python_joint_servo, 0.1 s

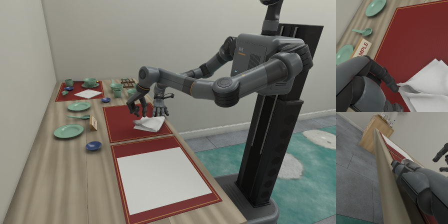R joints 4 50 -17 94 105 -60 -77, 483 -239 739, 10 34 -94, 26 90 35, 28, tips 58 103 74, 33 143 97, 6 153 101, -22 144 97. L joints 65 15 -61 69 53 -72 30, 628 -83 864, -22 14 -96, -81 52 26, 10, tips 17 -28 123, 25 -65 125, 6 -44 74, -13 -40 64. Torso joints 637. Base. Camera 760 849 1319, -26 -87 -42, -96 26 5
right.servo_j([0.077, 0.867, -0.297, 1.647, 1.825, -1.053, -1.342])
right.gripper.move(0.028)
right.move_thumb(0.058, 0.103, 0.074)
right.move_index(0.033, 0.143, 0.097)
right.move_middle(0.006, 0.153, 0.101)
right.move_ring(-0.022, 0.144, 0.097)
left.servo_j([1.133, 0.259, -1.068, 1.211, 0.917, -1.254, 0.524])
left.gripper.move(0.010)
left.move_thumb(0.017, -0.028, 0.123)
left.move_index(0.025, -0.065, 0.125)
left.move_middle(0.006, -0.044, 0.074)
left.move_ring(-0.013, -0.040, 0.064)
torso.move(0.637)
base.move(0.000, 0.000, 0.000)

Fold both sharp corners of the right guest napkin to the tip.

right.servo_j([0.080, 0.868, -0.301, 1.647, 1.818, -1.051, -1.336])
right.gripper.move(0.027)
right.move_thumb(0.059, 0.103, 0.074)
right.move_middle(0.006, 0.149, 0.105)
left.servo_j([1.134, 0.258, -1.068, 1.208, 0.918, -1.253, 0.523])
left.gripper.move(0.015)
left.move_thumb(0.017, -0.024, 0.123)
left.move_index(0.025, -0.067, 0.125)
left.move_ring(-0.013, -0.040, 0.067)
